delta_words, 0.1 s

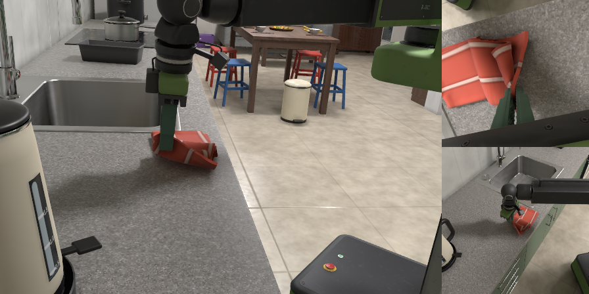R -84 299 786, -8 99 11, 14 13 -98, 6. Camera 1261, 2 36 93, 100 -6 0

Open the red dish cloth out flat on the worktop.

R right 3 down 2 near 26 tipnear 7 tipright 1 close 1
